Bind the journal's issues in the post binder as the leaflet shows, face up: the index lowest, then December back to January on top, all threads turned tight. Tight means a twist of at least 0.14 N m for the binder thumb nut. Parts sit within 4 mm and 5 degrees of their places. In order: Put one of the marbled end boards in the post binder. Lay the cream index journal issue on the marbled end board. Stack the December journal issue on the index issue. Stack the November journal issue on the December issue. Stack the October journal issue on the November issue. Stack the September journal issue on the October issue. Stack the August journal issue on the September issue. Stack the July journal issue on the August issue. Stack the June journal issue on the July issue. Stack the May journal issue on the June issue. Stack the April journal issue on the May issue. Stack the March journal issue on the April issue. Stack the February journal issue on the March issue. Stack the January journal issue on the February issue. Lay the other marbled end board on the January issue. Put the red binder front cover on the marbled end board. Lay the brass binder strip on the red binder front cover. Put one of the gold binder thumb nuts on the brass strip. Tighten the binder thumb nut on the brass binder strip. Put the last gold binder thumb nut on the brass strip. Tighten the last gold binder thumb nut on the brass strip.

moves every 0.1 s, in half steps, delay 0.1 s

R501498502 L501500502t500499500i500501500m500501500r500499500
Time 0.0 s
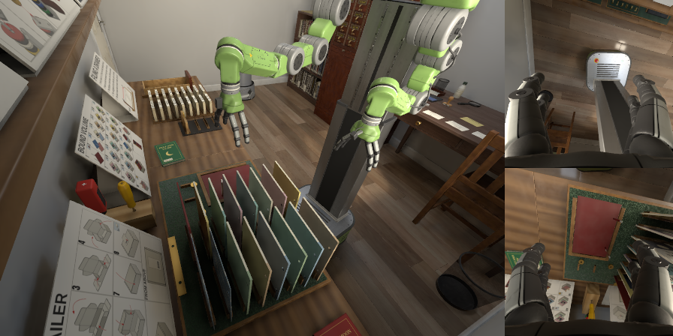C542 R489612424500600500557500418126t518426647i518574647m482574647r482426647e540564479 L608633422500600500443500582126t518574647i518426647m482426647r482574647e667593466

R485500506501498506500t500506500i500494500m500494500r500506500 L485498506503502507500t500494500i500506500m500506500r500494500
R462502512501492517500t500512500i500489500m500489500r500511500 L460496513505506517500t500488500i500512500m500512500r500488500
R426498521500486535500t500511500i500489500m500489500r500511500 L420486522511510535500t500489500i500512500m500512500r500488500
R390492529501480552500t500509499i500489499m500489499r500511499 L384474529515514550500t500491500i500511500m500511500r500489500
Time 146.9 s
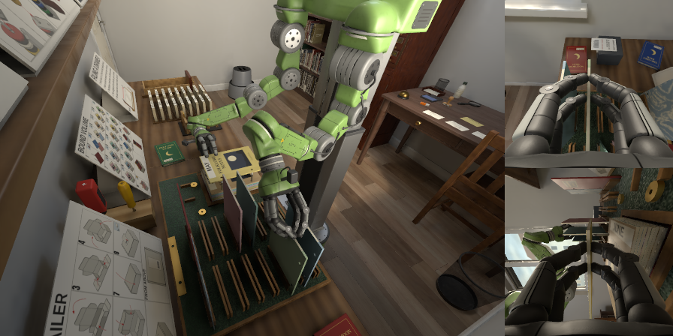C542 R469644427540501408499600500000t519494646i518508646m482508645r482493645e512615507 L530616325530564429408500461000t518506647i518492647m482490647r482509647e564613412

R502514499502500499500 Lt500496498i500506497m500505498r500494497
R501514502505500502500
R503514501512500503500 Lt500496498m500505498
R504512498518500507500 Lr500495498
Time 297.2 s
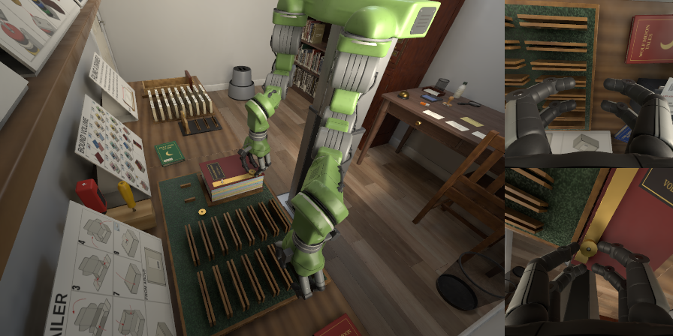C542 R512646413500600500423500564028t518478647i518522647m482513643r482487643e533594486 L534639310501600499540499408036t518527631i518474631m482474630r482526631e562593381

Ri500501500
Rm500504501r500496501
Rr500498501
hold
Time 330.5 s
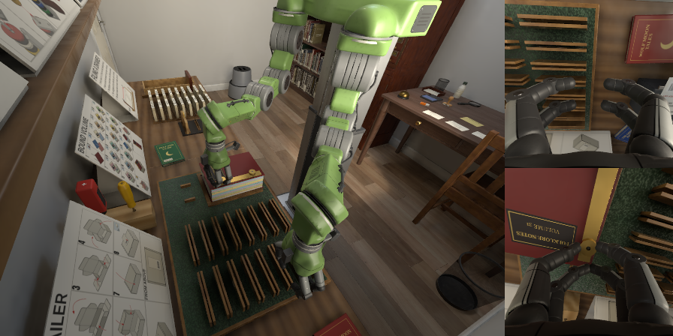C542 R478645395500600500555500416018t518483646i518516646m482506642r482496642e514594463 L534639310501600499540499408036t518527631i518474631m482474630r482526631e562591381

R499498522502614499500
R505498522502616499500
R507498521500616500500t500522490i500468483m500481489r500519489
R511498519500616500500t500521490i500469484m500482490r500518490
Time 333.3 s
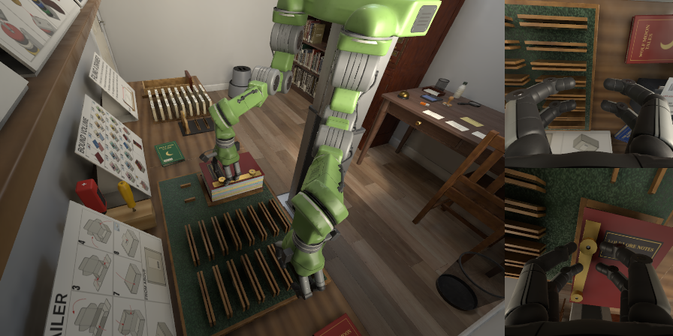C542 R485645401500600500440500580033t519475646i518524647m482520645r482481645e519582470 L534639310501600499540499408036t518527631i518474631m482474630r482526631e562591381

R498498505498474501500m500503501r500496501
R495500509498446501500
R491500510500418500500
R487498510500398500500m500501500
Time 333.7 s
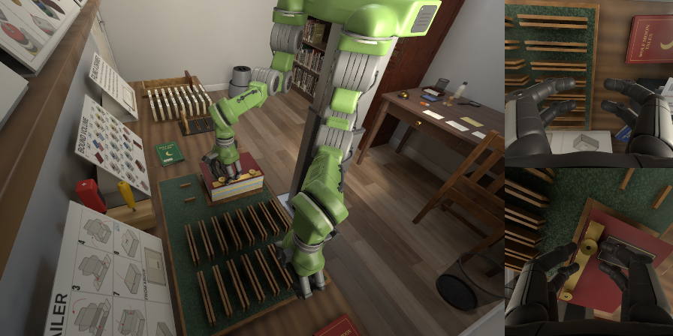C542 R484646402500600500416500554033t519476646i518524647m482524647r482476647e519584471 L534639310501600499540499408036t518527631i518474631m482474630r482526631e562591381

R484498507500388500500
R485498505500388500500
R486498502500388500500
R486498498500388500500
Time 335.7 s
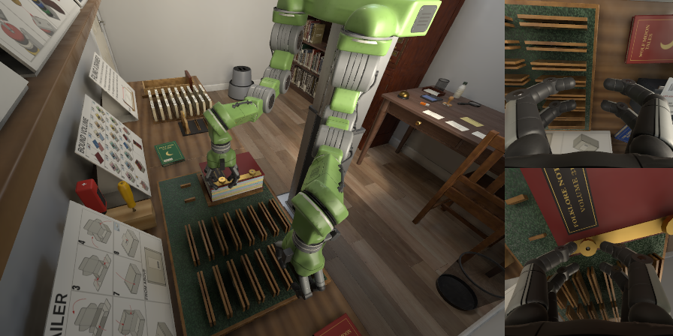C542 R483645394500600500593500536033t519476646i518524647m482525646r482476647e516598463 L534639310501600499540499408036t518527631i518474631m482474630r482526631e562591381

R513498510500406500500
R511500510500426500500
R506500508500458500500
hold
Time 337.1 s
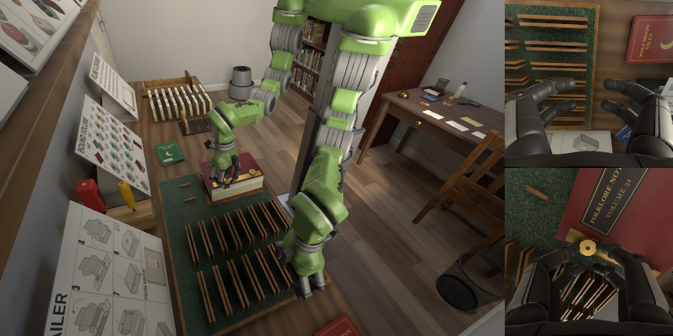C542 R486646395500600500561500579019t518481646i518517646m482509643r482492643e517601463 L534639310501600499540499408036t518527631i518474631m482474630r482526631e562591381

R498496501500516500500t500526488i500466482m500478488r500522488
R497496497500542500500
R492496497498572501500i500466482
R489496496498596501500
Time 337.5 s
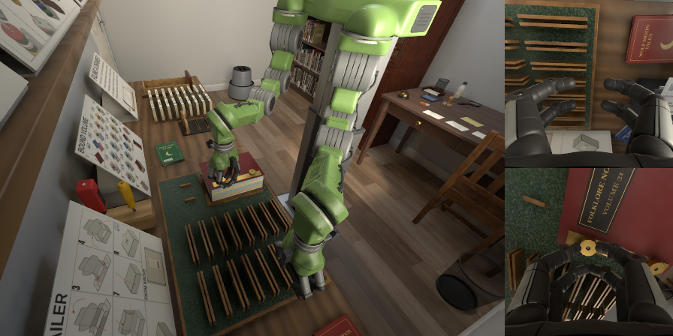C542 R485646394500600500576500565018t518483646i518516646m482505641r482495642e517600463 L534639310501600499540499408036t518527631i518474631m482474630r482526631e562591381

R486496498500610500500
R485496500500614500500
R485498505500616500500
R484496509500616500500
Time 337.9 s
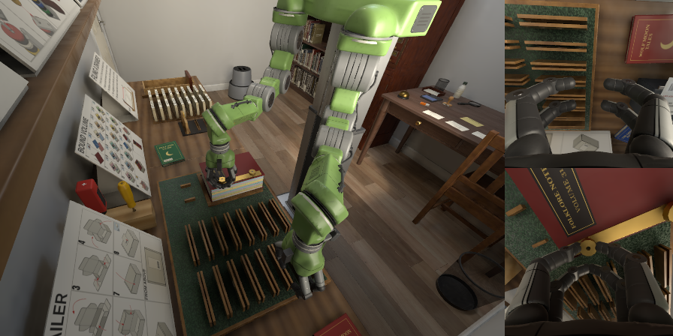C542 R482646393500600500600500492018t518483646i518516646m482505642r482495642e515595462 L534639310501600499540499408036t518527631i518474631m482474630r482526631e562591381

R486496513500616500500
R488498516500616500500e493488503
R490498517500616500500
R494498520500616500500
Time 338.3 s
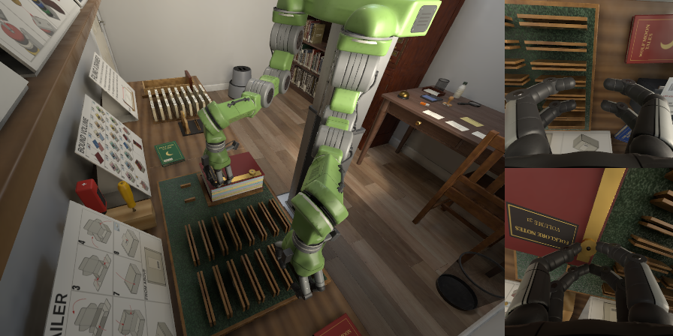C542 R478646395500600500561500420018t518483646i518517646m482505642r482495642e514592464 L534639310501600499540499408036t518527631i518474631m482474630r482526631e562591381

R498498521500616500500
R501498522502616499500i500464480
R505498522502616499500e503492512
R509498520500616500500e506504513
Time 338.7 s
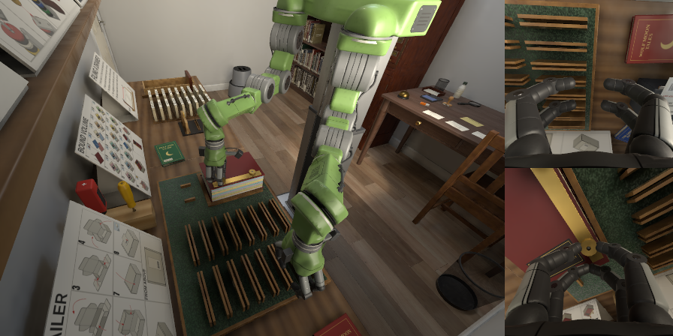C542 R477646399500600500481500402018t518483646i518517646m482505642r482495642e515588466 L534639310501600499540499408036t518527631i518474631m482474630r482526631e562591381

R513498519500614500500e507508512
R514498518500614500500e507504510
R517498514500616500500e508502508
R519498509500616500500e507498506 Le498500496
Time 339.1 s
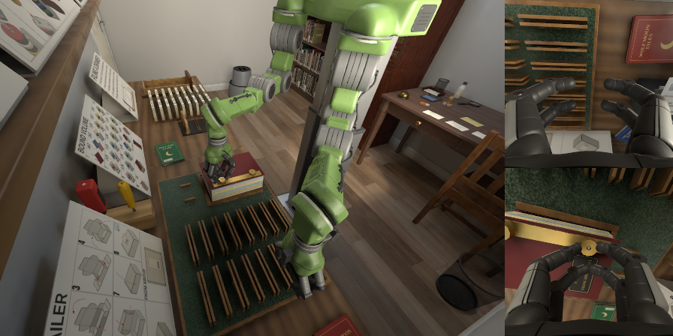C542 R479646402500600500415500448018t518484646i518517646m482505642r482495642e516590469 L534639310501600499540499408036t518527631i518474631m482474630r482526631e562591381

R520498506499616498500e508498503 Le498504496
R521498502499616498500e507498501 Le498506496
R519498498500616500500e505500498
R518498496500616500500e506498493
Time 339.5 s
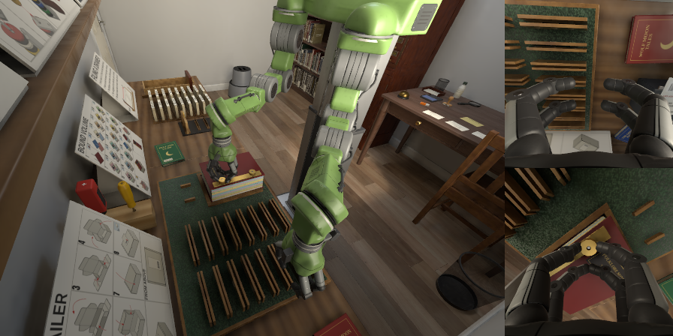C542 R483646402500600500404500529017t518483646i518517646m482505642r482495642e518590471 L534639310501600499540499408036t518527631i518474631m482474630r482526631e562592381

R515498494500606500500
R510498493500588500500e500494491
R507498497500560500500e499502494
R504498500500528500500e498504496
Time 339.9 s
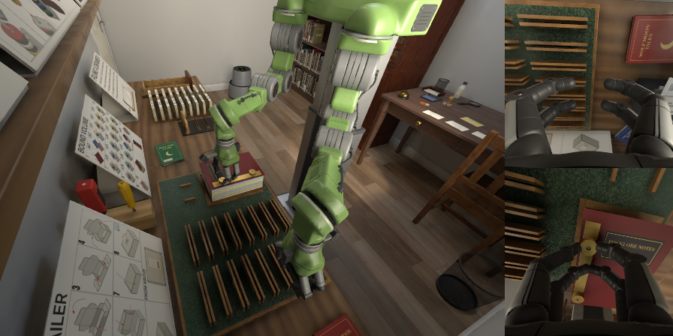C542 R486646400500600500446500584017t518483646i518517646m482505642r482495642e519588470 L534639310501600499540499408036t518527631i518474631m482474630r482526631e562592381

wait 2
Rt500518492i500472487m500484491r500517491
Rt500506498i500490497m500494498r500506498
Rt500499500i500501500m500501500r500499500
Rt500499500i500501500m500501500
Rt500499500i500502500m500501500r500499500
Rt500498500i500502500m500502500r500498500
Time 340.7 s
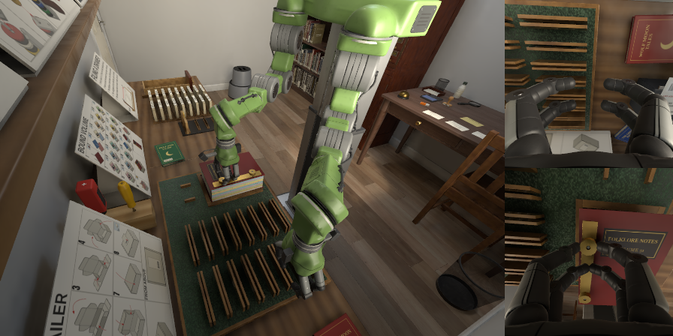C542 R486646400500600500452500587022t518481646i518519646m482507642r482493643e519589470 L534639310501600499540499408036t518527631i518474631m482474630r482526631e562592381

Rt500495500i500505500m500508501r500492501
Rt500493500i500505500m500512502r500487502
Rt500496500m500513503r500487503
Rt500499500m500510503r500490503
R502498504498496501500r500494502
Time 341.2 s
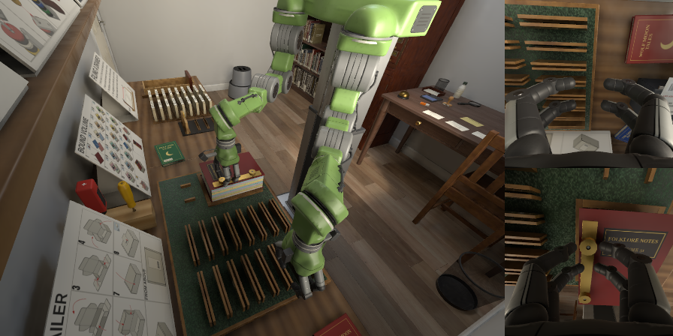C542 R486646400500600500452499587033t518474646i518524647m482517644r482482644e519589470 L534639310501600499540499408036t518527631i518474631m482474630r482526631e562592381

R499498507498472501500m500504501r500496501
R496498511500444500500
R491498510500416500500
R488498512500398500500
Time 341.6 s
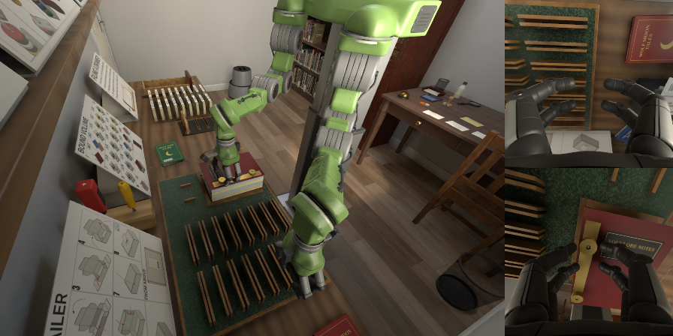C542 R485646401500600500435500576033t518475646i518525647m482524646r482476646e519590470 L534639310501600499540499408036t518527631i518474631m482474630r482526631e562592381

R485498511500390500500
R484498507500388500500
R484498503500386500500
R485498500500386500500
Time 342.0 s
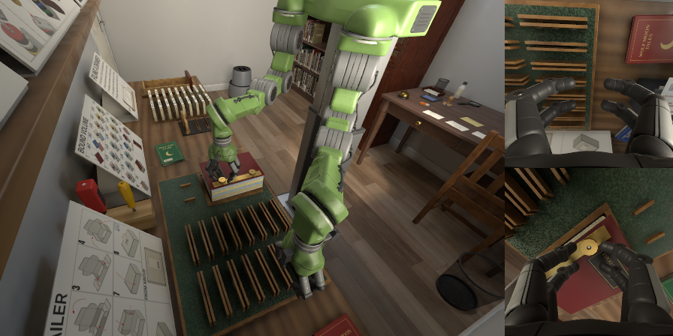C542 R482646402500600500400500510033t518475646i518525647m482524646r482476646e518593471 L534639310501600499540499408036t518527631i518474631m482474630r482526631e562592381

R486498498500386500500
R486498493500386500500
R489500490500388500500
R493498488498388501500
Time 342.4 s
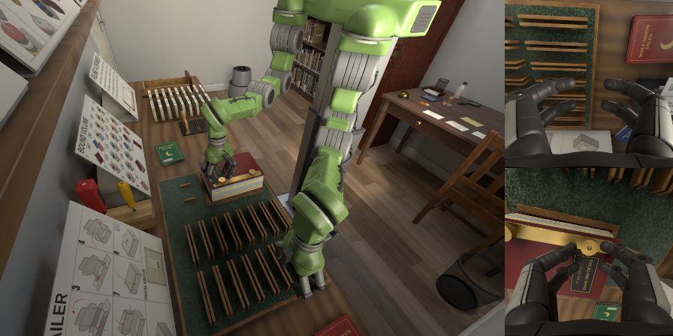C542 R479646401500600500426500433033t518475646i518525647m482524646r482476646e516595468 L534639310501600499540499408036t518527631i518474631m482474630r482526631e562592381

R494498487498386501500
R499498487500386500500
R502498486500386500500
R504498485500386500500
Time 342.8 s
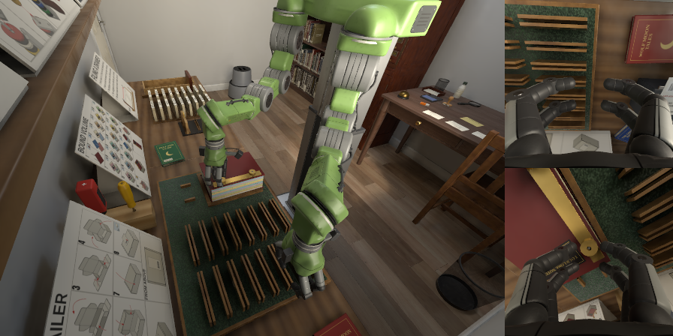C542 R477646398500600500498500400033t518475646i518525647m482524646r482476646e514597465 L534639310501600499540499408036t518527631i518474631m482474630r482526631e562592381

R508498488500386500500
R513498490498386501500
R516498491498388501500
R517498495500388500500
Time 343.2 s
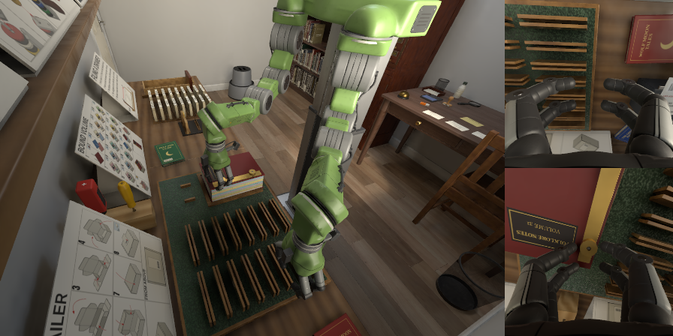C542 R479646395500600500572500431033t518475646i518525647m482524646r482476646e514599462 L534639310501600499540499408036t518527631i518474631m482474630r482526631e562592381

R517498499500386500500
R518500501500386500500
R518498505500386500500
R517498508500390500500
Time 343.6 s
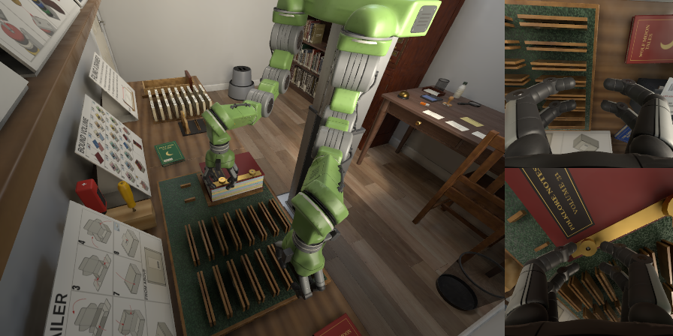C542 R482646393500600500600500506033t518475646i518525647m482524646r482476646e515601461 L534639310501600499540499408036t518527631i518474631m482474630r482526631e562592381

R515498509500406500500
R511498510500426500500
R508498508500458500500
hold
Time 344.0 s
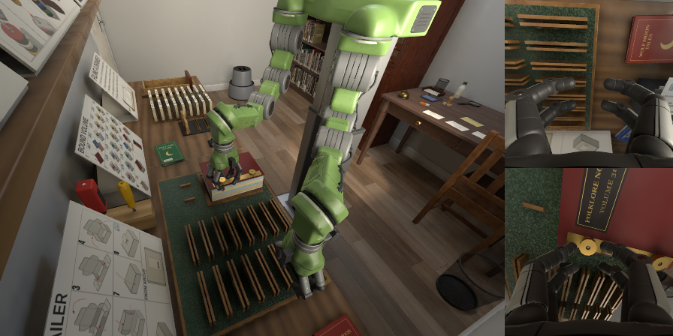C542 R485645394500600500574500568033t518475646i518525647m482524646r482476646e516604462 L534639310501600499540499408036t518527631i518474631m482474630r482526631e562592381

R501498502500498500500
hold
Re498520495
Re498522495
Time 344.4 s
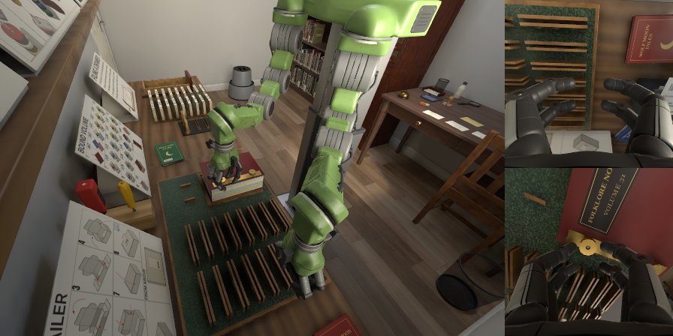C542 R485646395500600501569500573033t518475646i518525647m482524646r482476646e517604462 L534639310501600499540499408036t518527631i518474631m482474630r482526631e562592381

hold
hold
R502498504t500502500i500497500m500498500r500502500
Rt500508500i500492500m500492500r500508500
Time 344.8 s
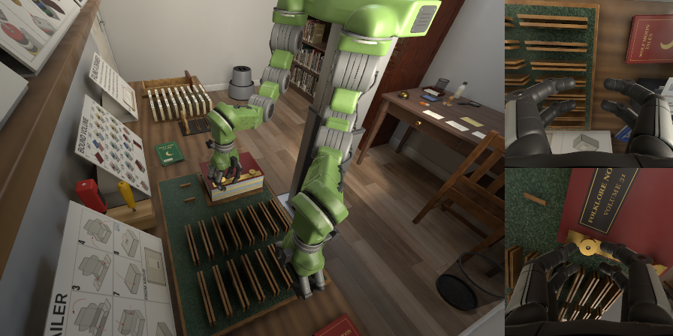C542 R485646395500600500569500573033t518475646i518525647m482524646r482476646e516607461 L534639310501600499540499408036t518527631i518474631m482474630r482526631e562592381

Rt500511500i500489500m500489500r500511500
Rt500503500i500495499m500495499r500505499
Rt500510496i500485494m500486494r500514494
Rt500519490i500472485m500476487r500525487
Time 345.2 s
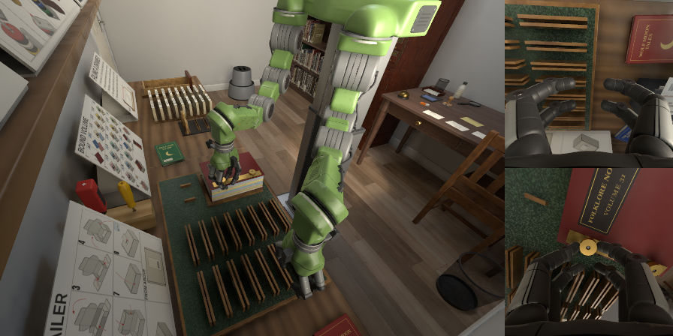C542 R485646395500600501569500573023t518480647i518519647m482516646r482484646e516606461 L534639310501600499540499408036t518527631i518474631m482474630r482526631e562592381

Rt500524487i500466481m500471483r500529483
Rm500480489r500520488
R501496502498506501500t500526488i500465481m500479489r500521488
R498496501498528501500
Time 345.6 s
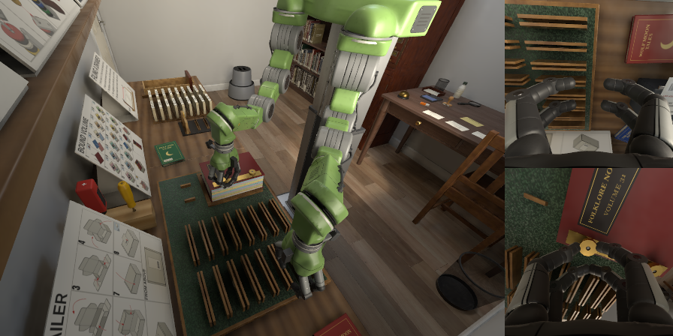C542 R485646395500600500569500572019t518482645i518517645m482505641r482495641e516607461 L534639310501600499540499408036t518527631i518474631m482474630r482526631e562592381

R495496498500558500500
R489496496500588500500
R488498497500608500500
R485496500500616500500e490486498
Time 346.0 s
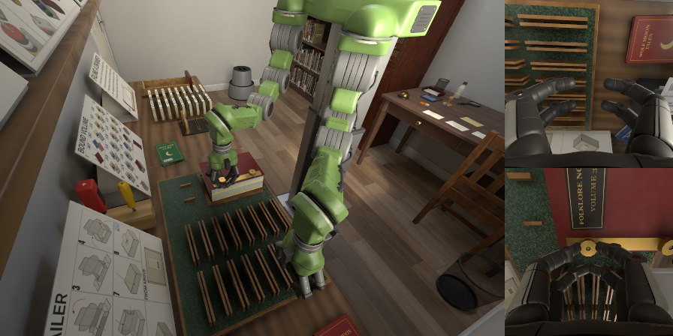C542 R483646394500600500595500532018t518483645i518517645m482505641r482495641e516605461 L534639310501600499540499408036t518527631i518474631m482474630r482526631e562592381

R484496503500618500500e490490498
R484498507500618500500
R485498511500618500500
R488496516500618500500
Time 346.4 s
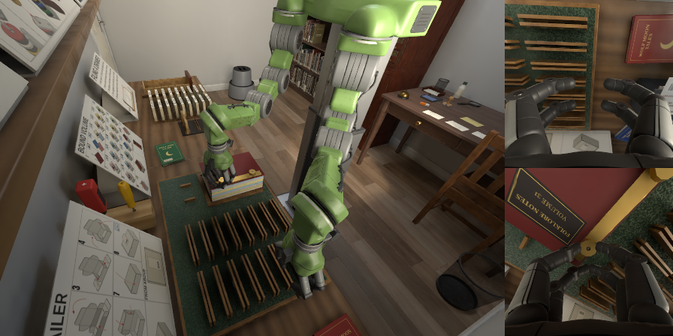C542 R480646394500600500587500450018t518483645i518517645m482505641r482495641e514602461 L534639310501600499540499408036t518527631i518474631m482474630r482526631e562592381

R490498517500618500500
R493498518500618500500
R496498521500618500500
R501498522500618500500e504494514
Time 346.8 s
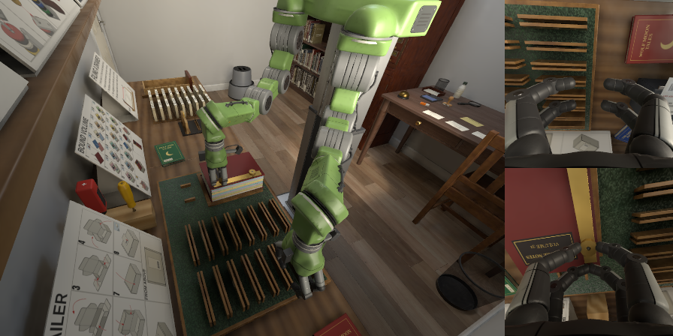C542 R478646397500600500519500402018t518483645i518517646m482505641r482495641e513599463 L534639310501600499540499408036t518527631i518474631m482474630r482526631e562592381

R505498522500620500500e506496513 Le498500496
R509498520500620500500
R513498519500618500500
R515498515502618499500
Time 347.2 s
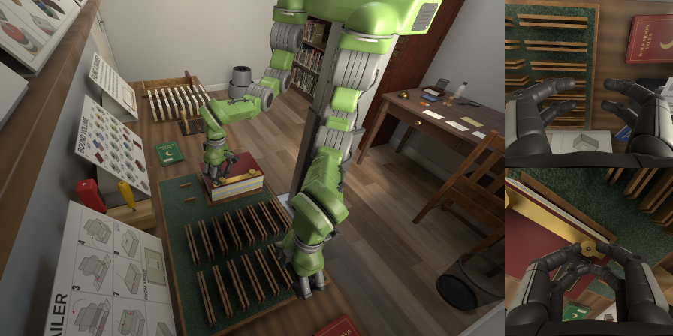C542 R478646400500600500438500422018t518483645i518517646m482505641r482495641e515598467 L534639310501600499540499408036t518527631i518474631m482474630r482526631e562592381

R516498512502614499500
R516498511500598500500
R514498507500580500500e506496504
R511498506500564500500
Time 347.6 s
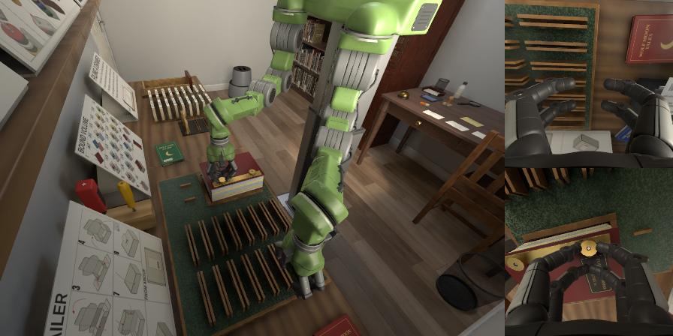C542 R482646402500600500400500493018t518483645i518517646m482505641r482495641e517594470 L534639310501600499540499408036t518527631i518474631m482474630r482526631e562592381

R511498504500552500500
R508498503500546500500
R508498503500544500500
R508498503500544500500
